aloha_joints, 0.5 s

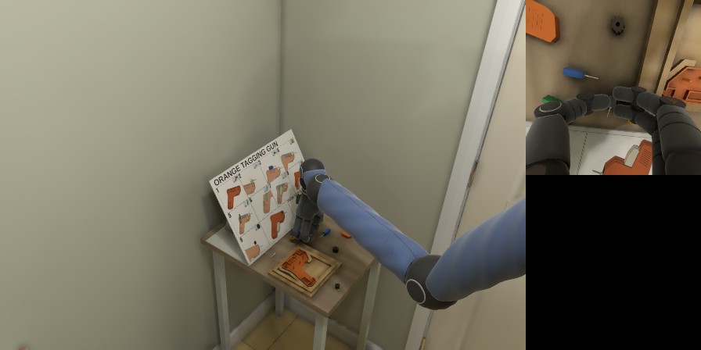R joints 19 17 37 68 18 -93 -134, 649 -774 15, 0 0 -100, 25 97 0, 3, tips 0 -16 159, 15 8 160, -15 11 161. Torso joints 931. Base. Camera 372 378 1056, 30 -78 -56, -94 -35 -1
[0.333, 0.290, 0.650, 1.189, 0.309, -1.629, -2.332, 0.02, 0.000, -0.016, 0.159, 0.015, 0.008, 0.160, -0.015, 0.011, 0.161, 0.931, 0.000, 0.000, 0.000]

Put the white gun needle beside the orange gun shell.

[0.330, 0.292, 0.645, 1.211, 0.308, -1.650, -2.326, 0.00, 0.000, -0.013, 0.157, 0.015, 0.009, 0.160, -0.015, 0.008, 0.159, 0.931, 0.000, 0.000, 0.000]
